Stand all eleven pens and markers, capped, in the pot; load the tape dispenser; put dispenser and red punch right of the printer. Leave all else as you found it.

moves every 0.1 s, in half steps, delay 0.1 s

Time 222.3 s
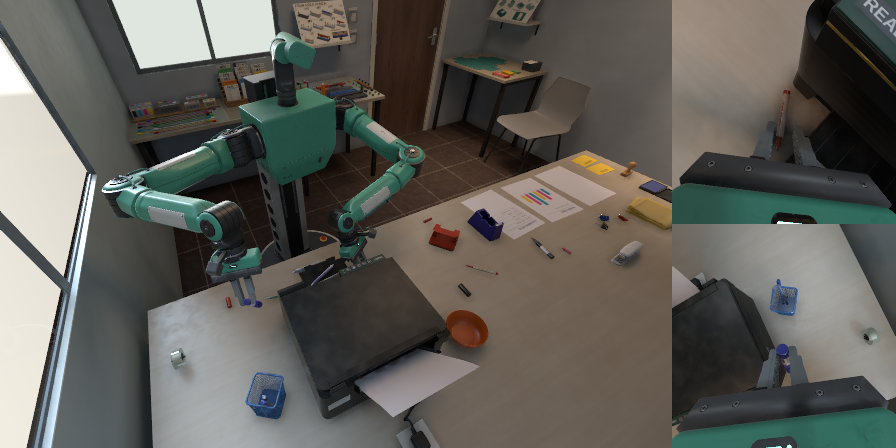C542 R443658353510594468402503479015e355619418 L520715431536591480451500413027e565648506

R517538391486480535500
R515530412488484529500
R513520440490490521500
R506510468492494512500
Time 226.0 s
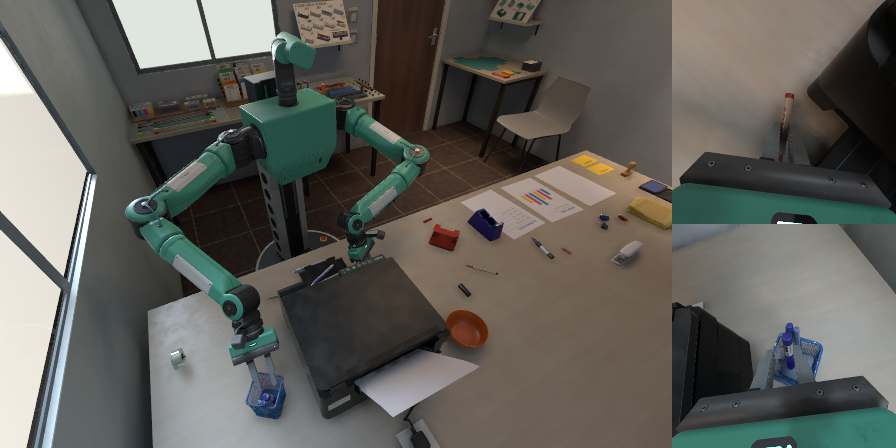C542 R453696325527574439407505464026e365633413 L528718434535592482453500412012e571648511

R453436570515534473500 L538408572535452514500
R439442582523550461503 L543410582541446514500e524430518
R429448589525558456500 L543416588543444511500
R426452592526560454500e457498532 L545426589544444507500e514400517
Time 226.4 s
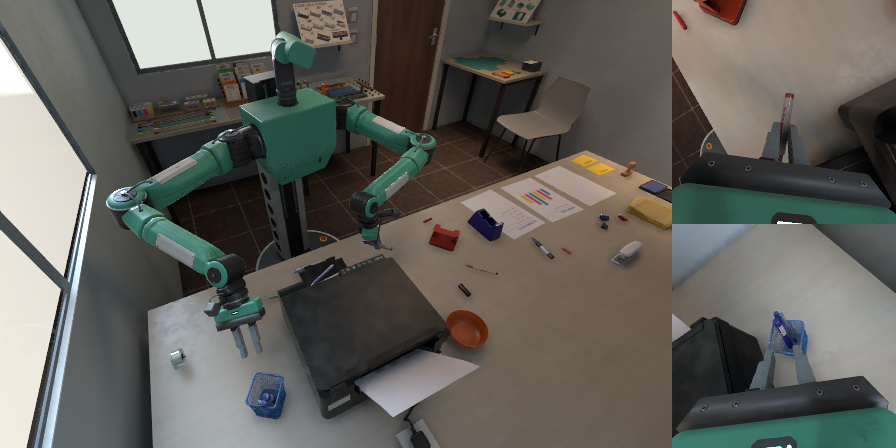C542 R440681342527575440405530496029e344629425 L536695451524595520488523403012e578633516

R425462594526562454500e421506567 L550460596548444502500e511398520
R422466597526562451500 L554482597548444496500e509428521
R422478599526562454500 L553508598546450495500e507452519
R424486598528564455500 L552520593544454495500e508476515
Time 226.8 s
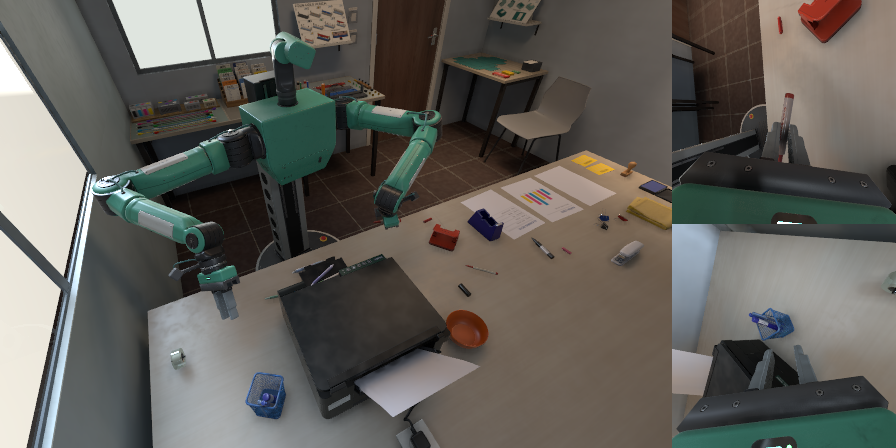C542 R425674360526577442425554539029e330630437 L545688469509583554521552417012e580618520

R424496598527564457500 L541520572535464496500e513504516
R424502601527564457500 L526514549524478497500
R424504601525564456500 L513506527513490498500
R425512599527566457500e455524614
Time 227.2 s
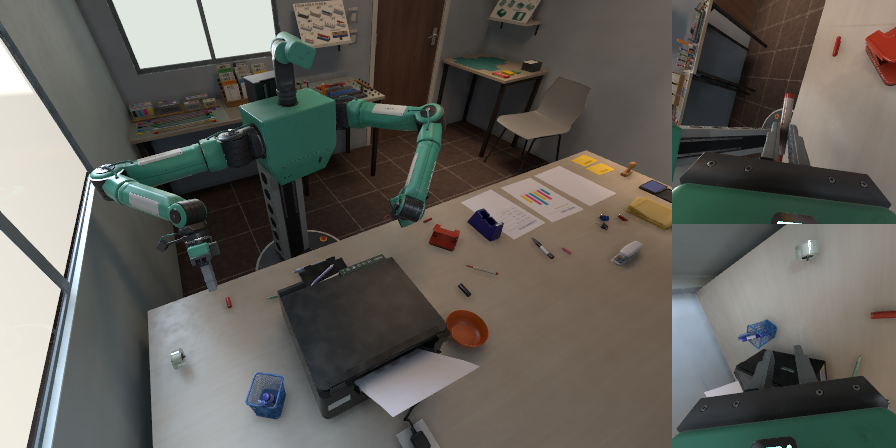C542 R409672381525580445474560576029e315633459 L554692484493566575542570442012e583616524

R439544590528574455500
R457578574529578454500
R477604557528574455500e488518553
R493614542525568458500e498526524
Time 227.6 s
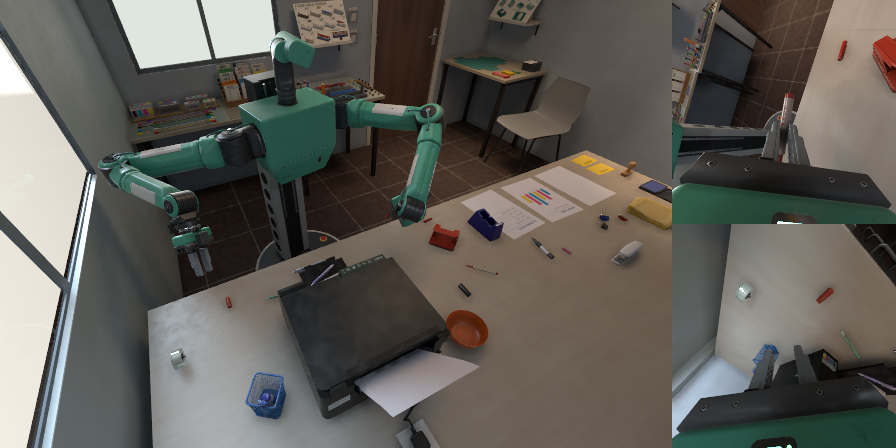C542 R395682400524582448538541583029e306637482 L554692485493565576543571444012e583617524

R501614533523562464500e502524501
R503608527520558467500e506526490
R504586522517546475500e505524488
R503560518510532482500e507524492
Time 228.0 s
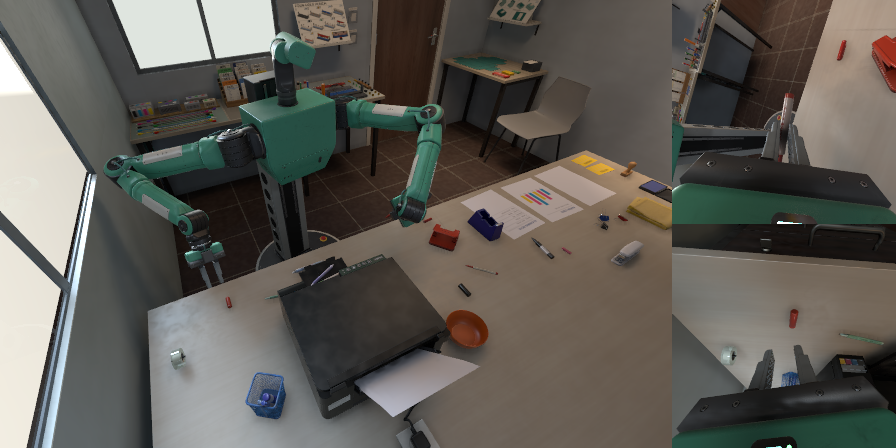C542 R395710408523584452584508554029e306644485 L554692485493564576543571444012e583617524

R501530511506518490500
R499510504
hold
hold
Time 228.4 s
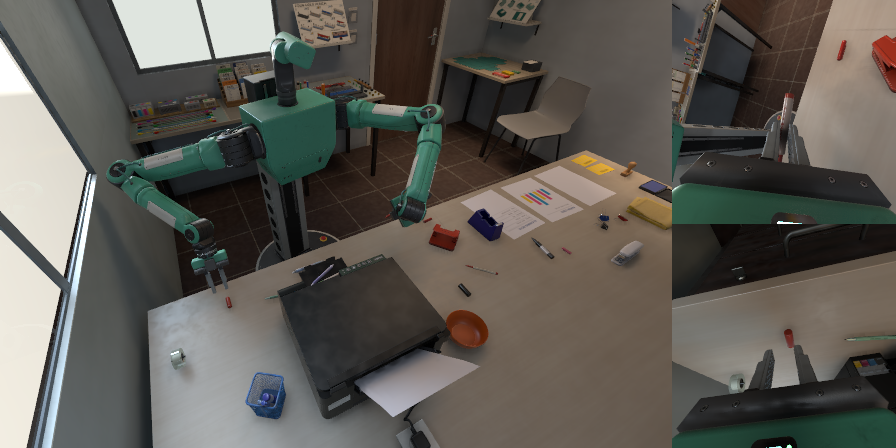C542 R395716410523585453590500544029e307646485 L554692485493565576543571444012e583617524

hold
R512516495e507496467
R522538487e515478431
R523542483e520468419
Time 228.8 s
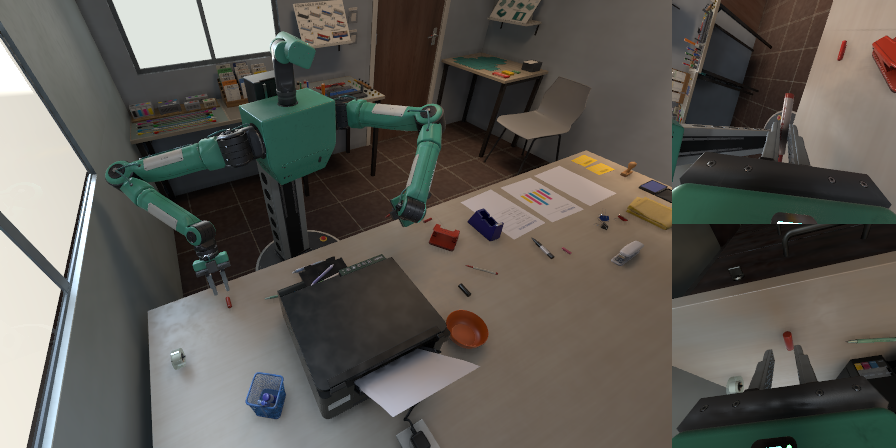C542 R397719409523585453589500545029e307646482 L554692485493565576543571444012e583617524

R517536486500502500500e520474430
R510526488e516480448
R506520490e514486459
R504510495e510496477
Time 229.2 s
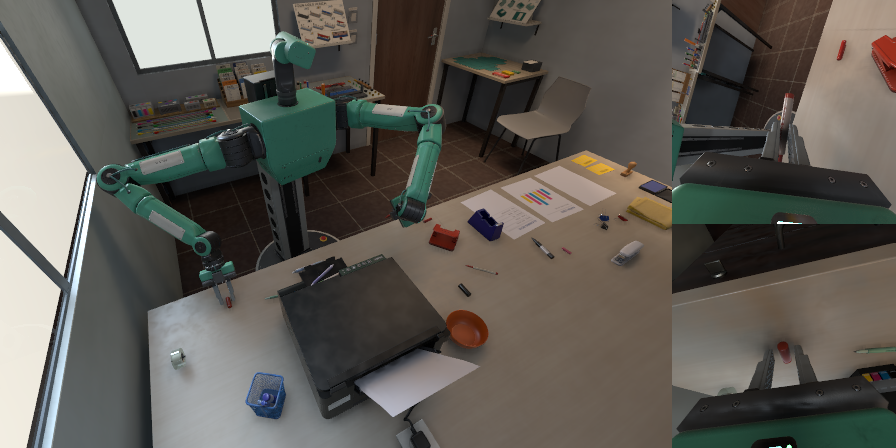C542 R400727405523585453590500544029e311640468 L554692485493564576543571444012e583617524

R501504498498500499471e505496488
Re505498491
hold
hold
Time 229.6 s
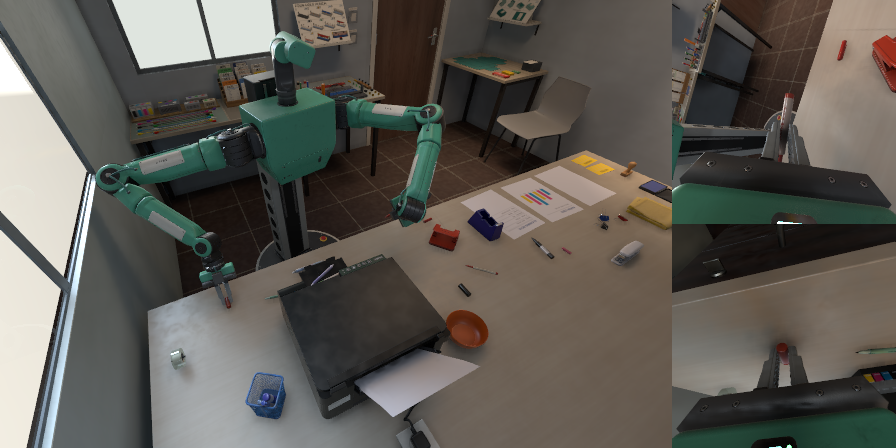C542 R400727405523585452590500544014e312639466 L554692485493565576543571444012e583617524

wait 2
R504474501e501488498 L491492495491500489500
R510444501502498501500 L481486486481502476500
R526422509509488505500 L472476481470504464500
R550414519518474507500 L464470477464506456500
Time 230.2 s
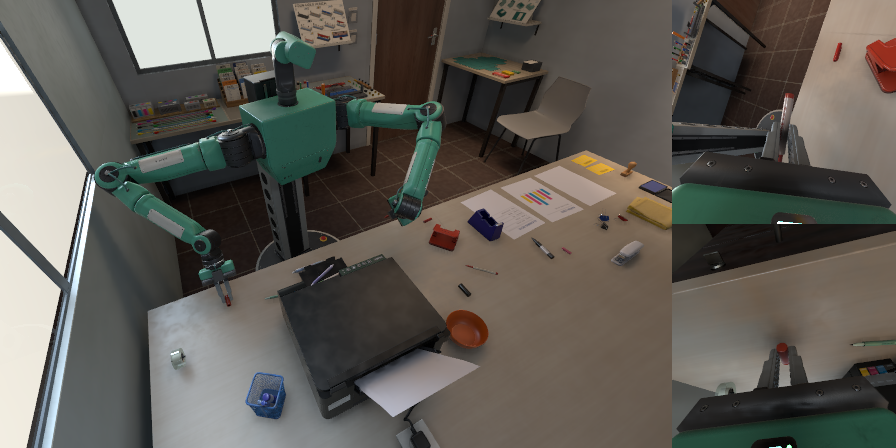C542 R401721404523585453590500544014e311637467 L552691483499570572549563439012e582613524

R580420530526458512500 L461466472460506455500
R605432538535446514500 L461466469457506455500
R616436540538440511500 L461464466456504456500e447430478
R615434541538438509500 L459462465454504458500
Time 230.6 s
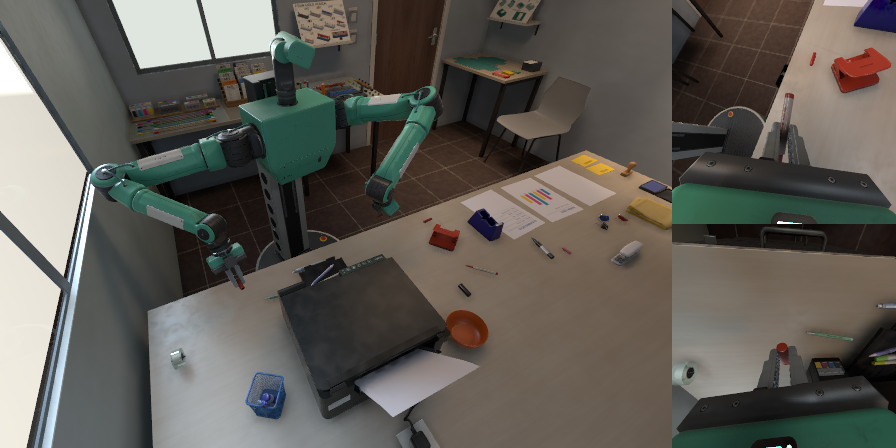C542 R417705410525594477573497568014e318633453 L544684477529583548561523424012e575598521

R611432543539440504500 L458460469450504460500
R612430544540440500500e610462394 L457460471448506463500
R612430541539442494500 L456460468447506467500
R611430540540442490500 L455458466445506469500
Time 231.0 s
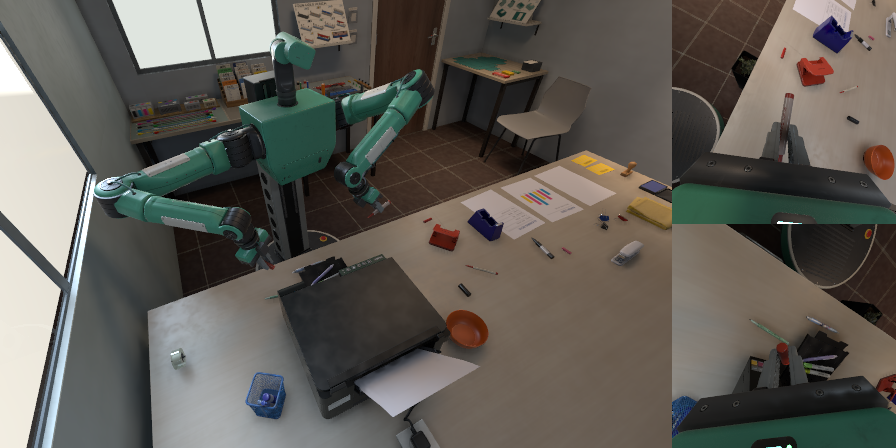C542 R445689419521595522530472591014e346626424 L533675468560580511556468424012e558581515

R611430540543444484500 L453456465444508473500
R609428539542446478500 L452456467444508476500
R608428540542448476500 L448460466449508480500
R604432539541454474500e626504461 L448466466458506482500e421482472
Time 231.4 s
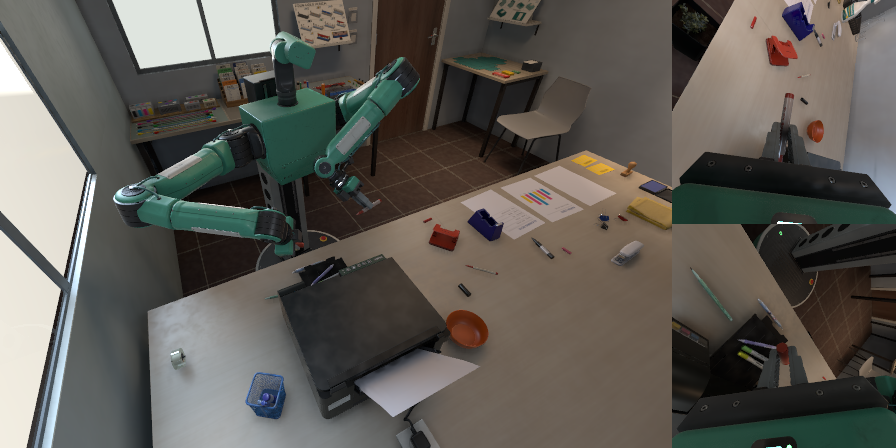C542 R466675426515582555492446584014e366623413 L524666461573565480544433440012e546574512

R592442537535462478500 L454478468475504489500
R579454537526470482500 L461492472491502495500
R565472538516484490500 L477498483
R548490533505494497500 L493498496
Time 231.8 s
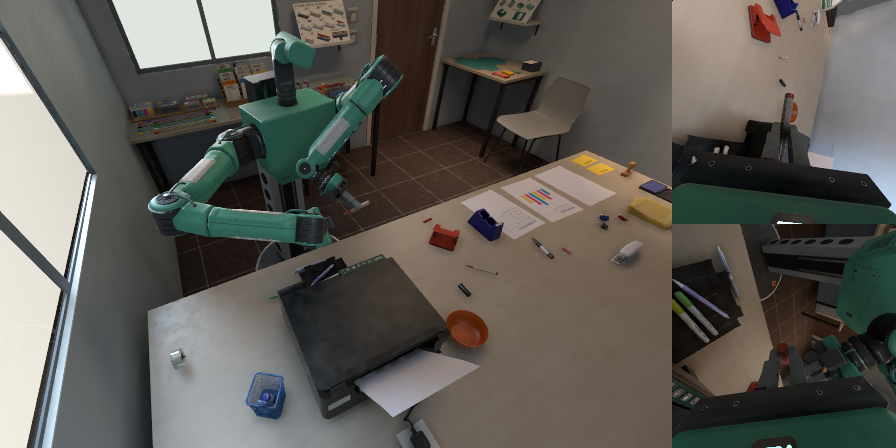C542 R487663434506562578459430559014e392625406 L514662453578553466535418454012e533572506

R526496522
hold
R500500503500502500500
hold
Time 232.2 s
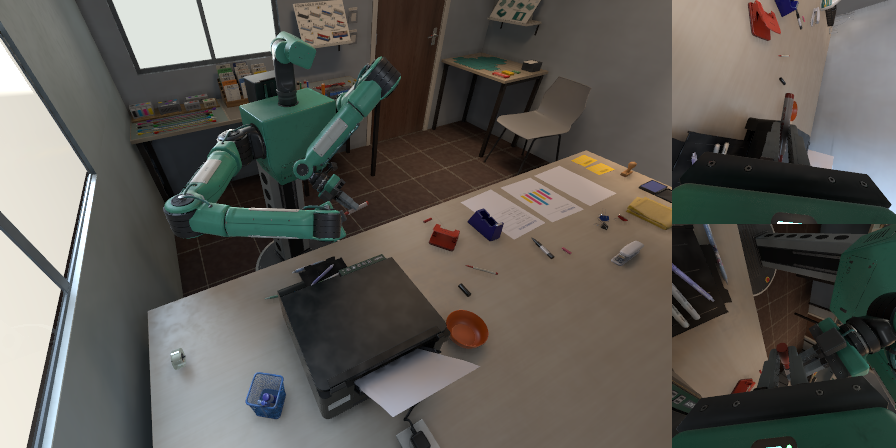C542 R493662439505560580457430556014e398626405 L513662452578552465535418454012e532572506

hold
hold
hold
hold
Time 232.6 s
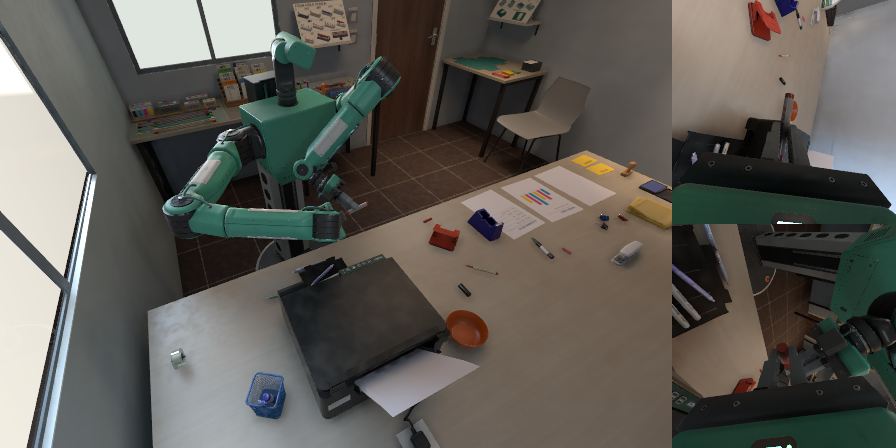C542 R494662438505560580457429556014e398626405 L513662452578553466535418454012e532572506

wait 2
R503500508 L496496499
R508502512 L492494493
R512500513 L491496492
R512498513 L488498492
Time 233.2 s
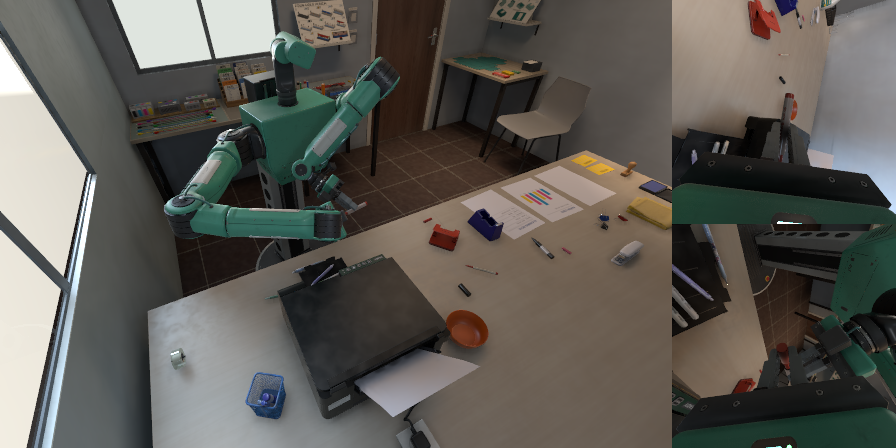C542 R495662440505560580457429556014e399626405 L511661451578553466535418454012e531573505

R512498513 L487498494
R512498513501502498500e513494500 L487498494499502502500
R514498512503504497500e508498499 L488498492497504503500e494504498
R514496512503504497500 L488498492497504503500
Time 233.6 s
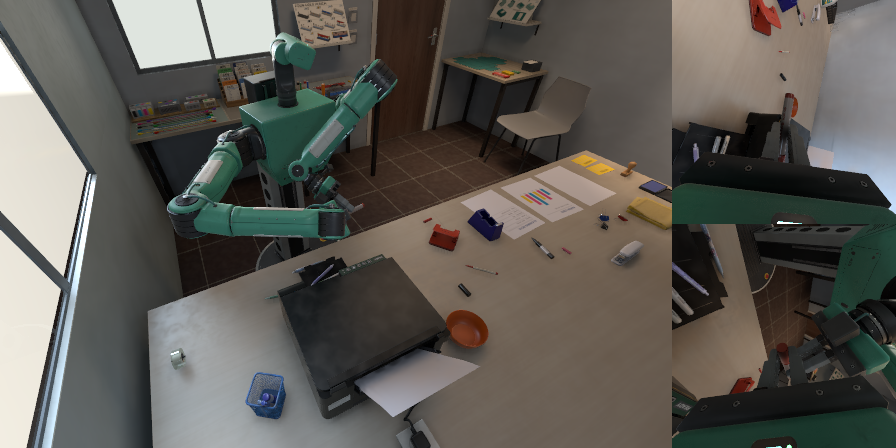C542 R497663442506560580457429556014e401625405 L509662449577553465535418454012e529574504

R512496513 L485496493
hold
R513496516
hold
hold
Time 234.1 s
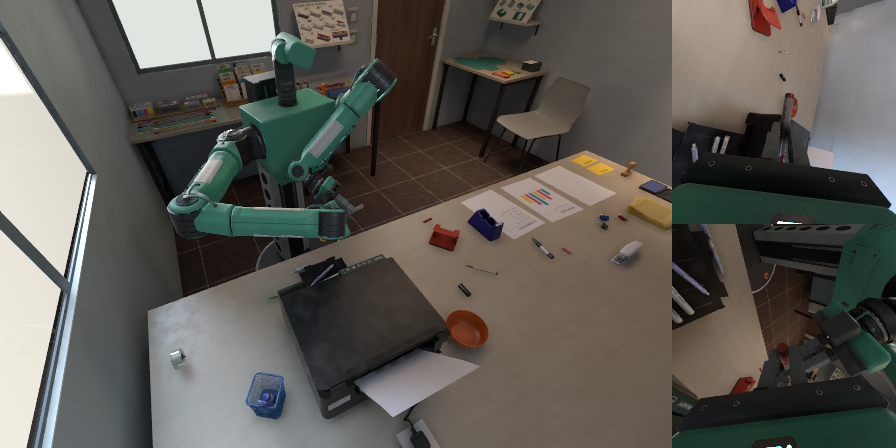C542 R497662441506560580458429556014e401625405 L509661449578553466535418454012e529573504

hold
R506496511500500497500 L490498499499504502500
R499496507498498499500 L497498503500500500519
hold
R500498506
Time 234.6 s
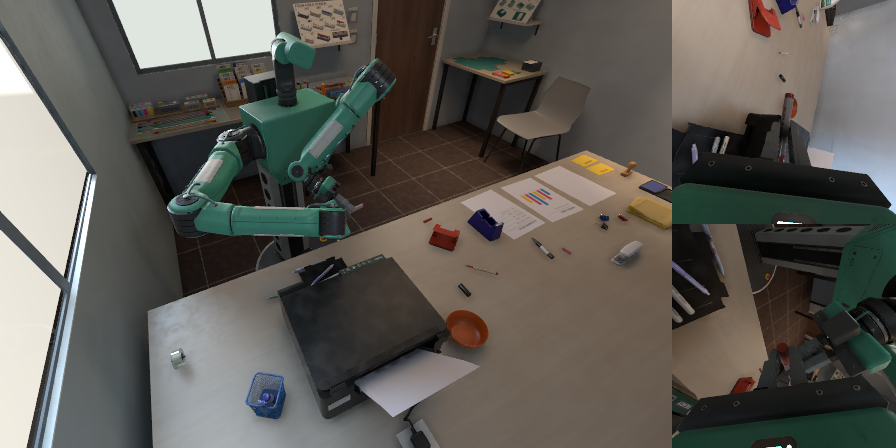C542 R497662442506560579457430557014e402625405 L509661449578552466535418454024e528573504

hold
R496498499 L503496508
R476498485 L506486529
R456496465498498499500 L514478551500500500492
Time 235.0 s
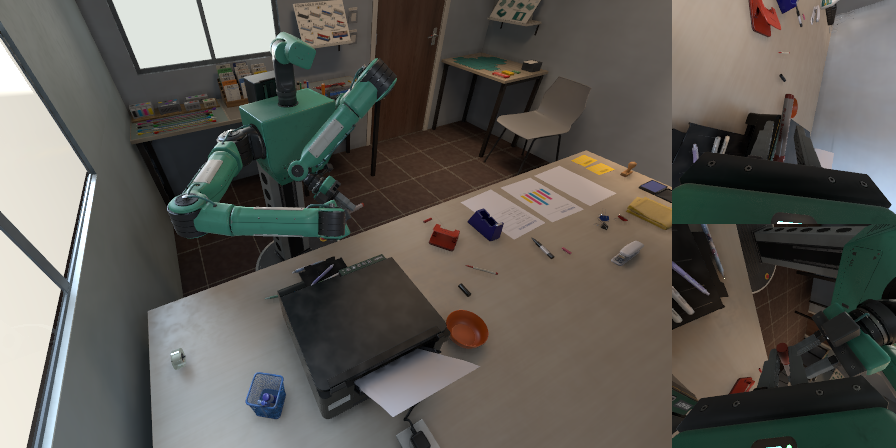C542 R495662440506560580457430556014e399625405 L509660451578553466535418454031e529572505

R440490438488490492500 L537482561506504500500
R437482414475480486500e468482504 L565496553514510502500
R444474399464470480500e478470504 L590522525523516504500
R454468391457462476500e488464505 L602544495527518502500
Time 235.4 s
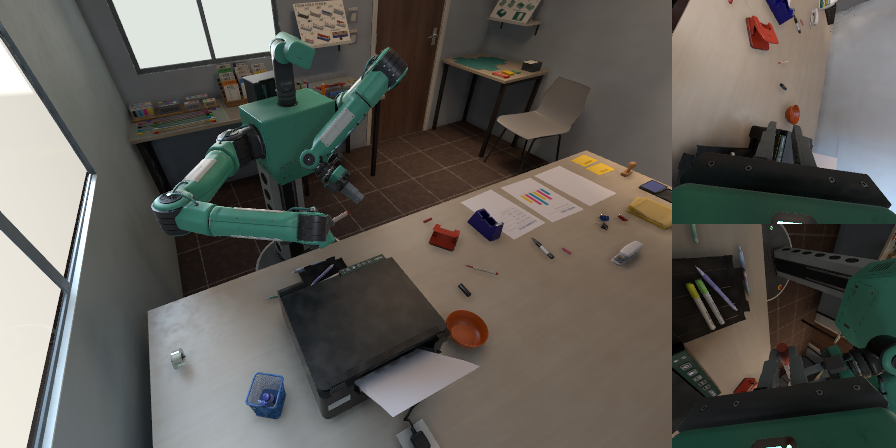C542 R483660425503569572446441559014e392624406 L519659461575556465533422446023e538568512

R455466384454458476500 L605554482529520504500
R453464383456456478500 L605554479529522504500
R452464384455454482500 L604552481529522504500
R452472382454452486500e496474505 L604552481529522504500e586556535
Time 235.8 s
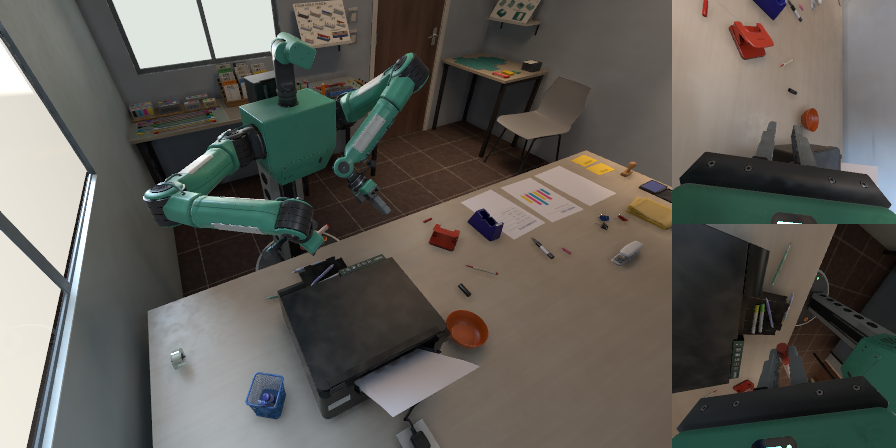C542 R473653399499589546419472552014e389617407 L543671456568565467525437426023e557574520

R453488380454450489500e496480505 L604552481529522504500e601582539
R454506379456448493500e492492503 L606554481527524502500e598594545
R454526379456448499500e490502502 L606552481526524504500e584594546
R453540380456448502500e486508501 L604550481526524504500e567586545
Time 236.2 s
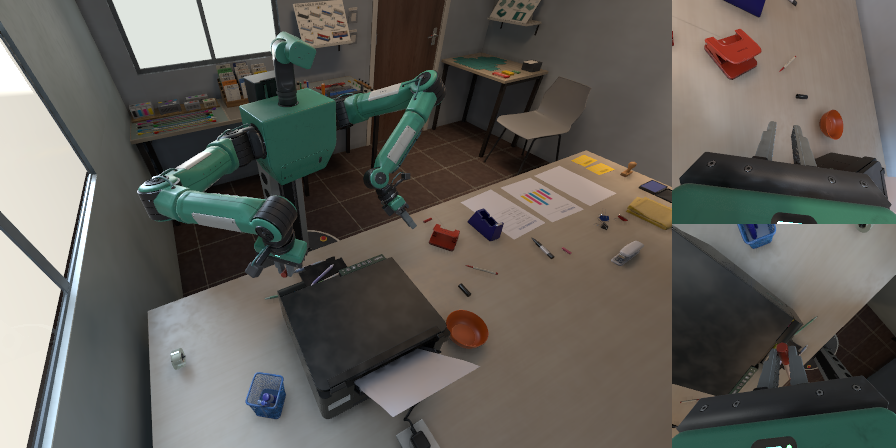C542 R463652372494599514403491523014e386614408 L567684452561574471512456411023e577589529

R453544383456448505500 L604552481524526505500e545566534
R455546384458448509500 L605552479523528504500e538566530
R456544386460450513500 L605550479523528504500e528562519
R461540392461454514500 L605552479522528505500e516552506
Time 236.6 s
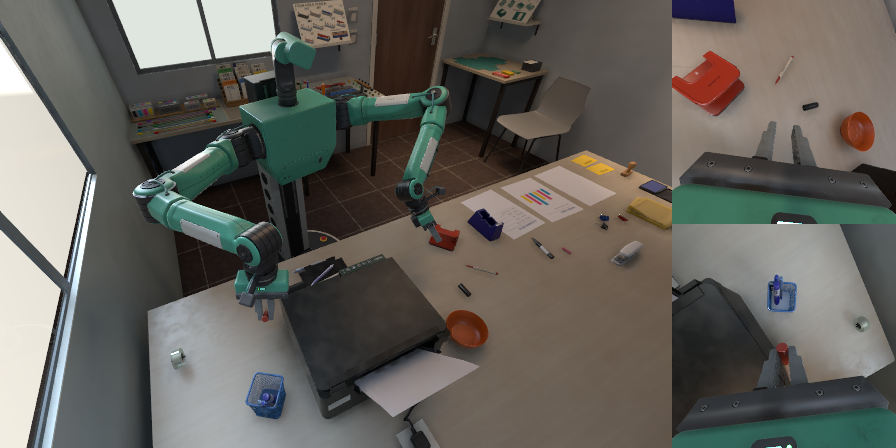C542 R453662345490598481402487487014e382616409 L590696447552582475495474404023e589605538

R470530416468462512500 L603550478522528505500
R477520441477474509500 L602550480522528505500
R489508470486486507500 L599546480522528505500
R497500492495494503500 L594544483520526504500
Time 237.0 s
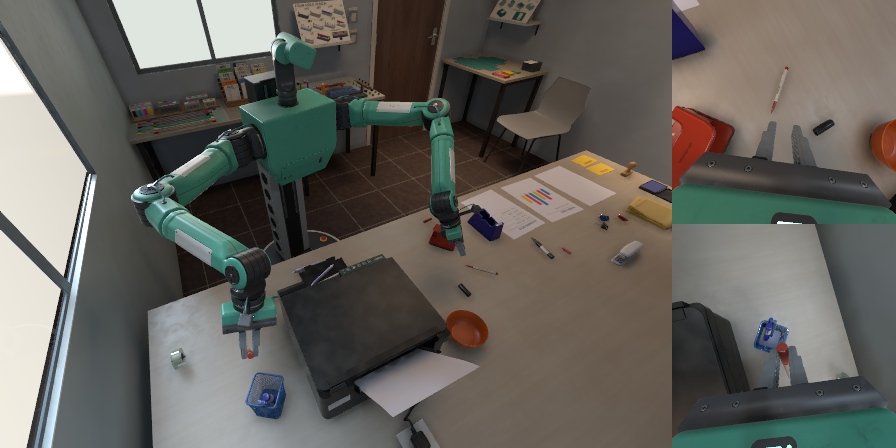C542 R447669328490591459409475467014e379619409 L614708442543588480475490404023e591616538

R502498501 L576534486515520505500
L550524488510516503500
L524510494
L507500498503502500500
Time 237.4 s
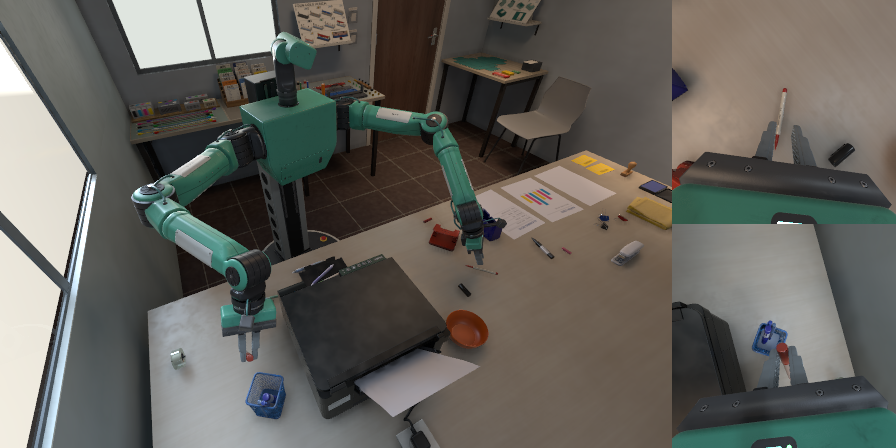C542 R447669328490590458410474466014e379620409 L629716440537591484462499408023e590627533

hold
hold
hold
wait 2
L497498503
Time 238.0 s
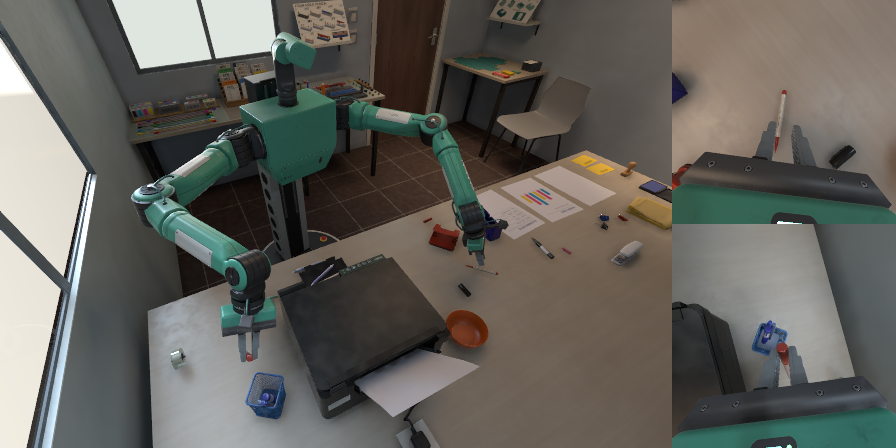C542 R447669328490590458410474466014e379620409 L630716439537592485462500408023e589628532

R499496504 L496498502
hold
hold
hold
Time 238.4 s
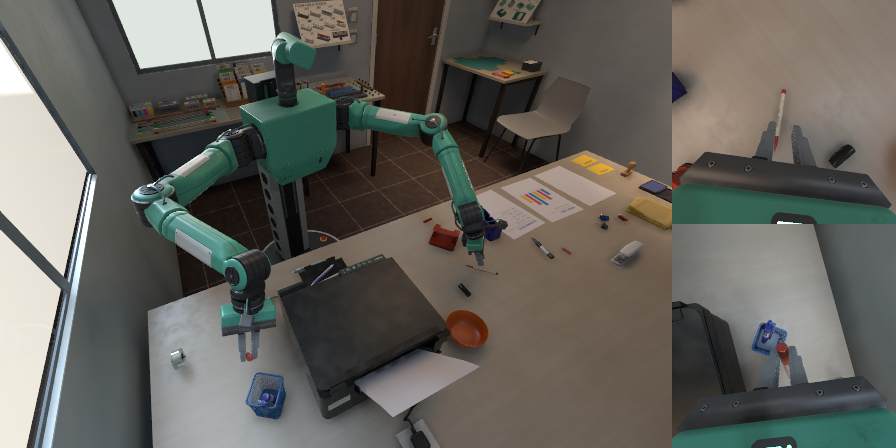C542 R447669328490590458410474466014e378620409 L629716439537592485462500408023e589628532

R501494493488498490508 L509520502
R504490483476496479500 L516540503498498499500
R505486476467494471500 L516542503
R508482470461492466500 L514534502
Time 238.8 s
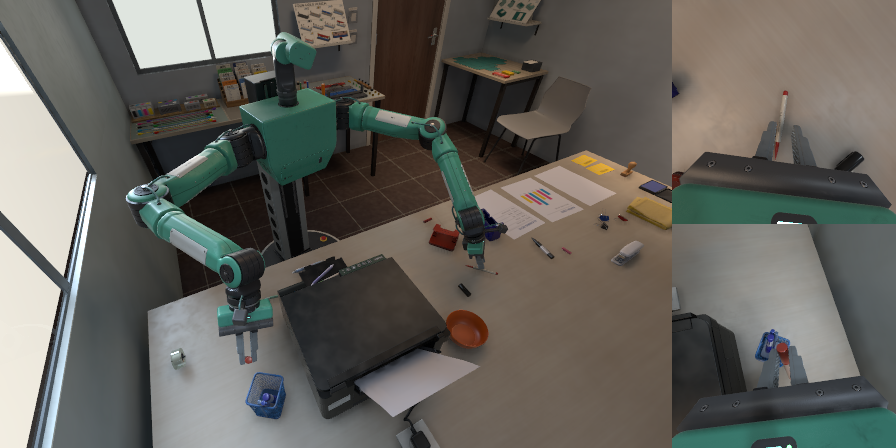C542 R447668325500585447408480467014e374621410 L631722439538591485462500407023e588631530

R506488468458490463500 L511528499
R505504473459492465500 L510522498499500502497
R500534487473494476500 L506512500
R498558499486498488500 L502502501498500499497
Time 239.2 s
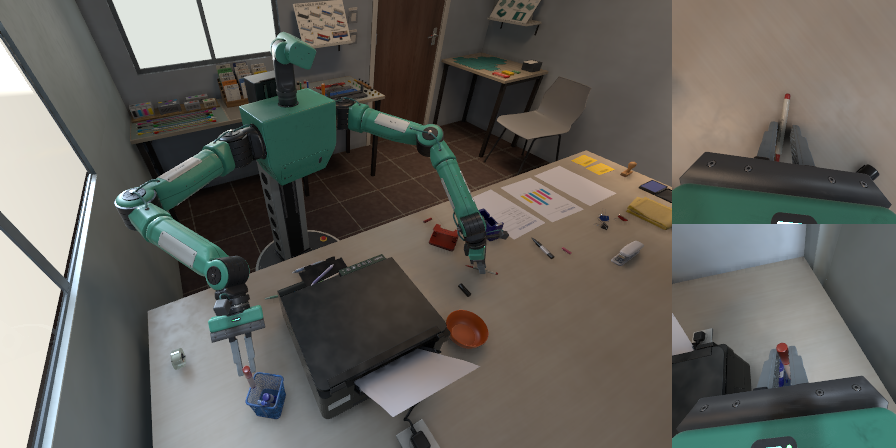C542 R449668319523563426407494465014e362627414 L634728439537592485463500407020e587637528

R497566503494500495500
R496564505 L500500503500500500497
R493560505e508514497
R493556508e510510495 L500498503500500500497
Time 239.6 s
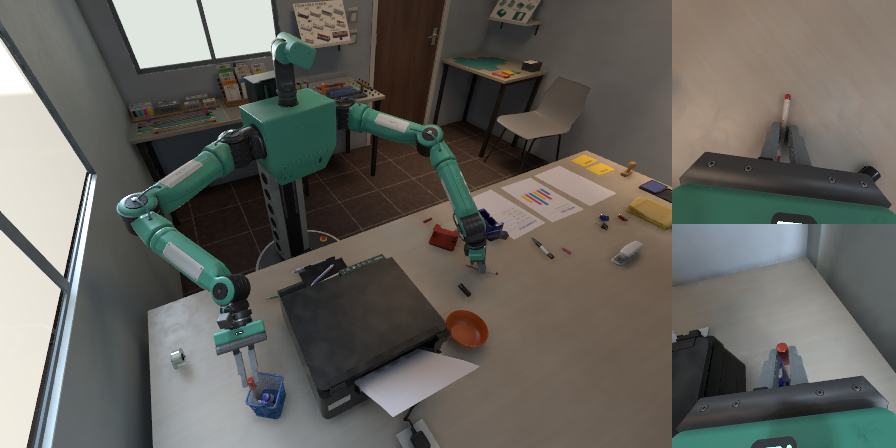C542 R448683319526559424407496464014e359633415 L634728439538591485463500407014e587637528

R495552506
R496546505 L500498503500500500497
R500540503502500501500
R502536501503500503500
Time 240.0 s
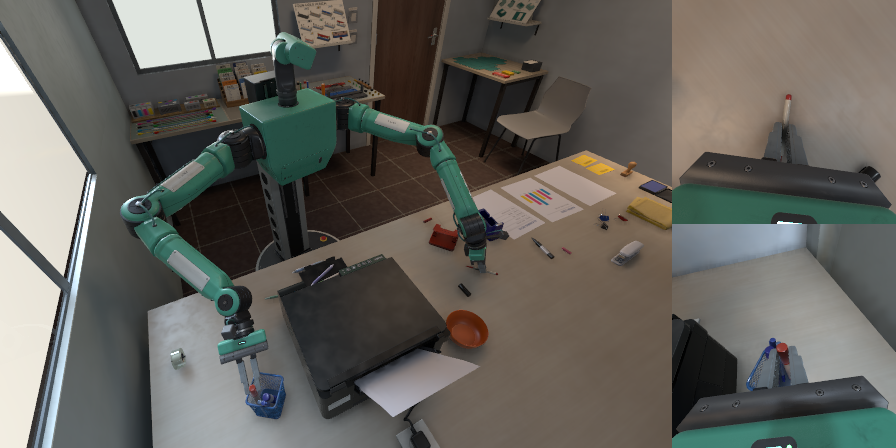C542 R447695319526560424407496464014e360635415 L634728438538591485463500407008e587638528

R504528498503500505500
R507520498505500507500
R506510500
hold
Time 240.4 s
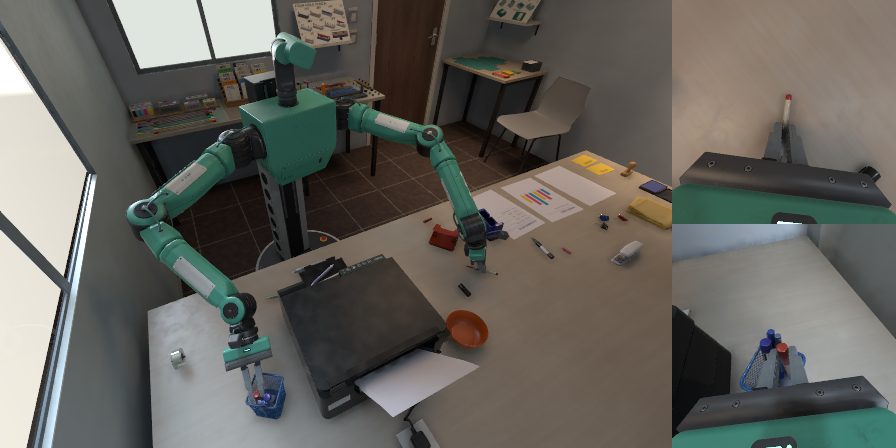C542 R448701318524563426407494464014e364637414 L634728438538591485463500407008e587638528

hold
hold
R500496503500500500511 L497472503
R499492507 L498444506
R495474522 L493422520503494503500
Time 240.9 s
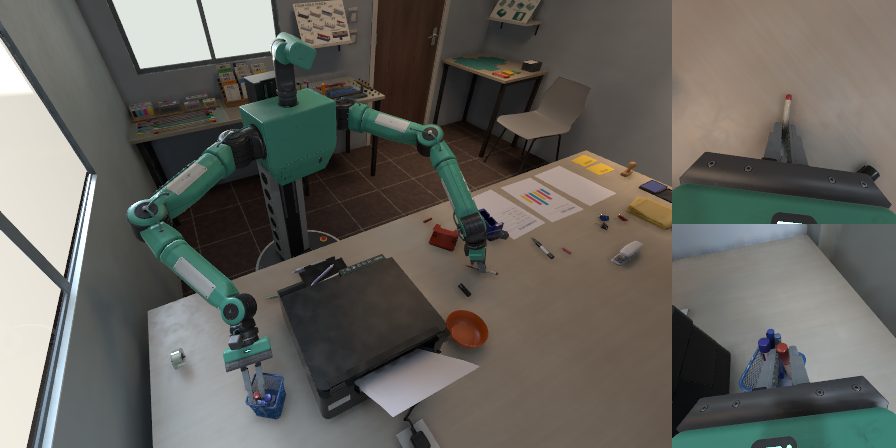C542 R448701318524563426407494464025e364637413 L634726438538591485463500407008e587636528

R489454541500502500500 L484414537509486505500
R485448564507504495500 L472410557516478509500
R481454584516508487500 L460414577522472511500e507436519
R481474608530518478500 L457414584525468511500e503436521
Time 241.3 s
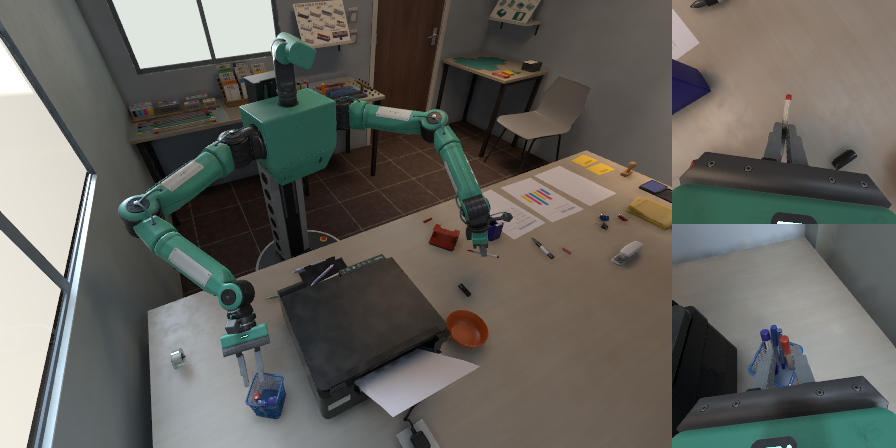C542 R446694327524564427406496466025e357635417 L630708445535593494471505404008e590623534

R483496628540526469500 L455416586526466512500e500444521
R484508634546528465500 L457416587528466511500
R483508636547530467500 L454416587528466508500
R483508636547532470500 L449424593529466506500
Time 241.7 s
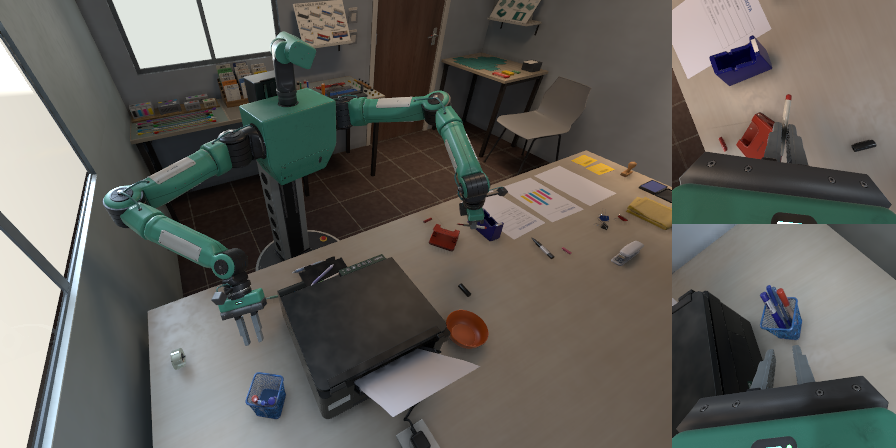C542 R441691353527577442404523485025e344632425 L620689463526594520494522403008e591609541

R485508637549534474500 L448434600532464506500
R485510640552536476500 L443456609533464505500e502472528
R489512638552536476500 L439478614534464503500e505480531
R500522638554538480500 L436494614534466500500e508492533
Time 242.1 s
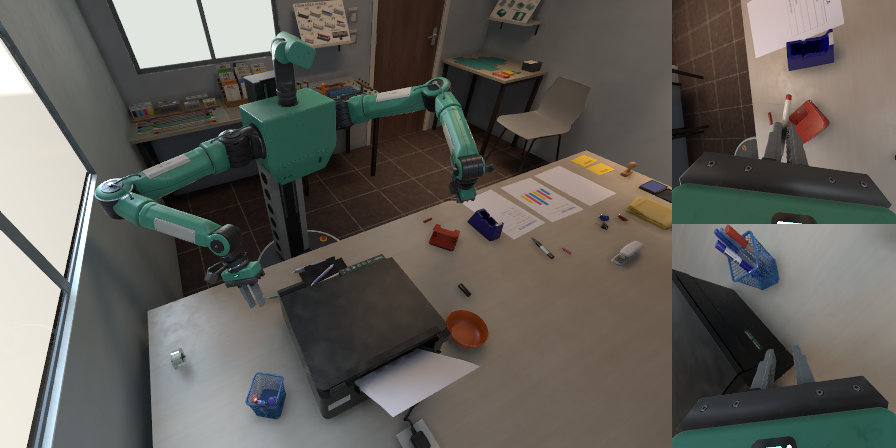C542 R437693382532588464411541522025e333632434 L609675484514588545517543411008e592600549

R514534634556540485500 L436506614534468500500e511500533
R533550624556542487500 L441514608533470502500e511506533
R547560614556542493500 L446514596528472501500e511508530
R549564608554538499500 L456510576521478500500e509508523
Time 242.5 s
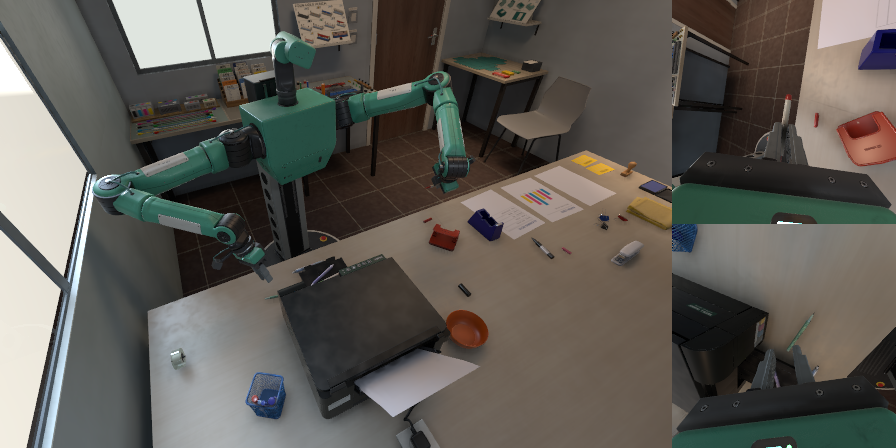C542 R440700411537592490430535562025e331632437 L595675508501574567536563431008e594599558

R547560601550536501500 L468506552516486500500
R537548582540530500500 L484504528510492501500
R526532559528522501500e533510473
R512516532516512500500
